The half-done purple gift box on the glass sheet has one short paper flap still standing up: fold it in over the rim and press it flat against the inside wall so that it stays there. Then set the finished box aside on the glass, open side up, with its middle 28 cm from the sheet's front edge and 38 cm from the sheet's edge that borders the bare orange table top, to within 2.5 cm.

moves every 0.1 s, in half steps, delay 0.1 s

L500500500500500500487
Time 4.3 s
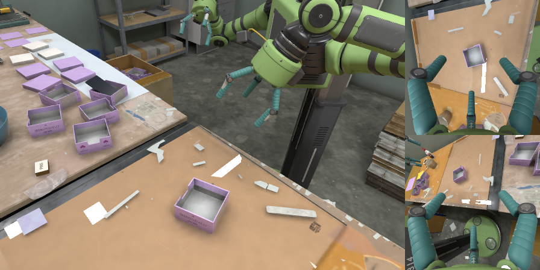C538 R498578485483555418402502522102e524604568 L524579376452588504528512595102e619545362

L487510498499496499500
L469526496494490497468
L444548494489484494500
L424566493486478491476
L411578494482476489500
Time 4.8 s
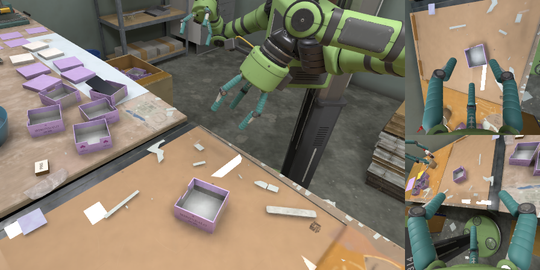C538 R499578485483555418402502522102e524604568 L518585375454589497522515596067e613543359

L407582493482474489472
L408584494482472489500
L411586491483472491484
L416590490482470492500e343676497
L421594488481470491500e362662523
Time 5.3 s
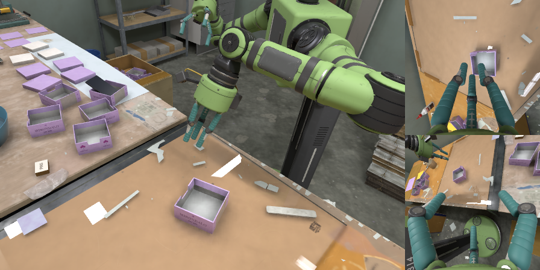C538 R498578485483555418402502522102e524604568 L498603374465591477505526596025e579557348

L434592490481472491500
L448588488482476489500
L468576486485480492500
L485562481489484494500
L497542484492490497500
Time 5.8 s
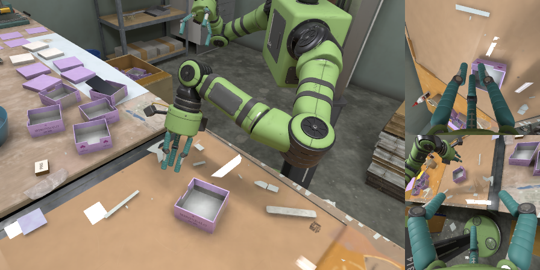C538 R498578485483555418402502522102e524604568 L486623371478589461489538592025e556584354

hold
hold
hold
L499504499
L501528489
L504554480
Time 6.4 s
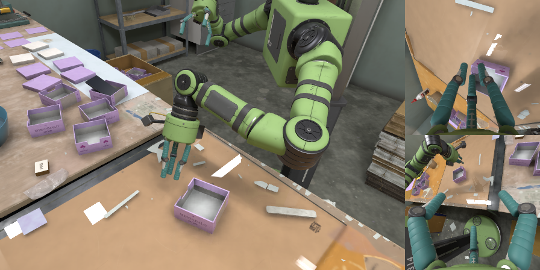C538 R498578485483555418402502522102e524604568 L486626369480588458487541590025e555586355

L511562476
L515552475
L519536480
L522524485
L520520490
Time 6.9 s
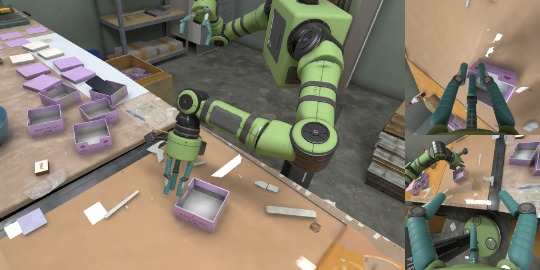C538 R498578485483555418402502522102e524604568 L488637365480588457487541590024e560586353

L516522494
L509524495
L504526499
L501524499
L500518500
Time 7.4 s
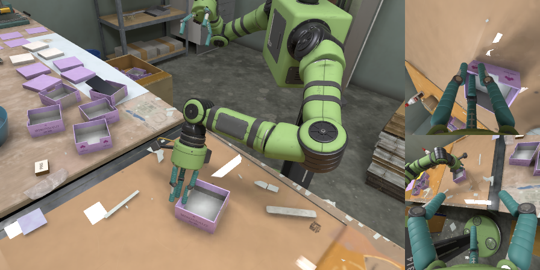C538 R498578485483555418402502522102e524604568 L491642363480588457487541590025e563585352

L500510500
hold
hold
L500500500500500500484
hold
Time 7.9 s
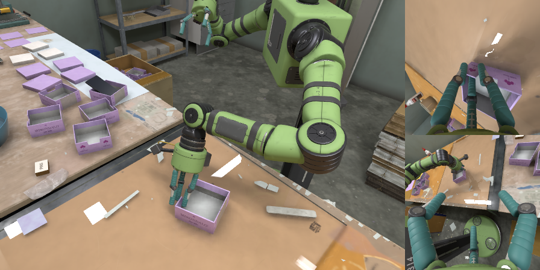C538 R498578485483555418402502522102e524604568 L491645363480588458487541590025e563586353

hold
hold
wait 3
L499492501
L499484501
L493472507
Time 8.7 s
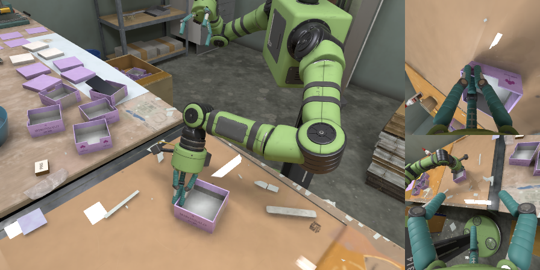C538 R498578485483555418402502522102e524604568 L491645363480588458487541590008e563586353

L488468511
L488474511
hold
hold
hold
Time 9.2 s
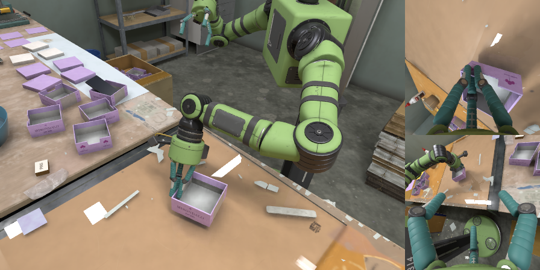C538 R498578485483555418402502522102e524604568 L489639365480588458487541590008e561586353

L482496516
L461492535
L441500554
L436512558
L450528546
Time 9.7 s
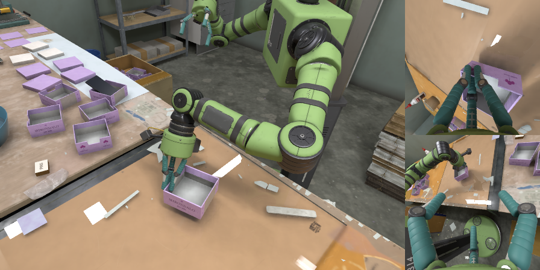C538 R498578485483555418402502522102e524604568 L482639371480588458487540591008e554591357

L470536527
L488532511
L497522503
hold
hold
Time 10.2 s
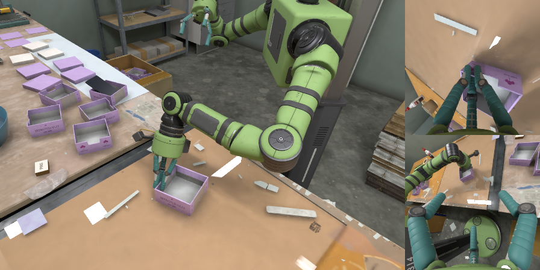C538 R498578485483555418402502522102e524604568 L477645376480588457487541590008e547597363

hold
hold
L500504503501500499518
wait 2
L499500499
L500490500500500500504
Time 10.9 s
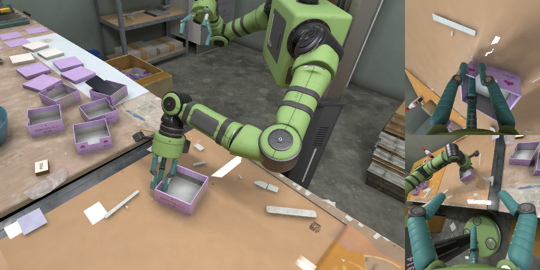C538 R498578485483555418402502522102e524604568 L477645376481589458487540591026e547598363

L503476503
L505452509499500501518
L508428515e486462488
L509410519500500500533e478440485
L509400519e478428482
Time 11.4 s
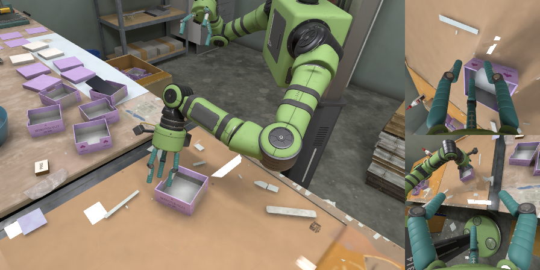C538 R498578485483555418402502522102e524604568 L477638377480588458487541590049e546595362

L509408519501500499531e479432486
L508424515e483442491
L507448510e487460495
hold
L501492501
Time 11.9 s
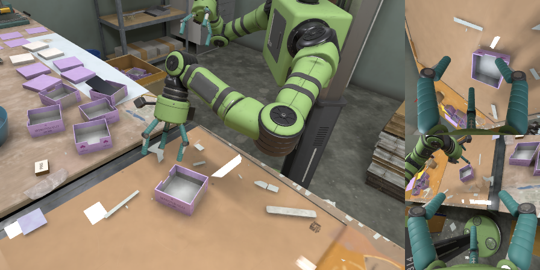C538 R498578485483555418402502522102e524604568 L479620381480588458487540591090e542581359

hold
hold
hold
hold
hold
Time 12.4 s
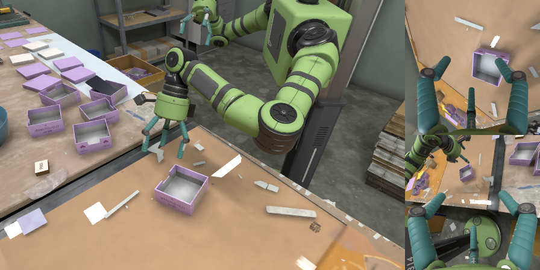C538 R498578485483555418402502522102e524604568 L479619381480589458487540591090e542580359

hold
hold
hold
hold
hold
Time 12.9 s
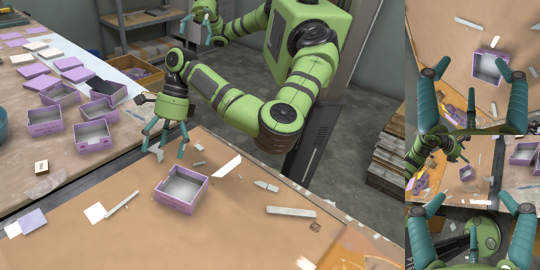C538 R498578485483555418402502522102e524604568 L479619381480589458487540591090e542580359

done
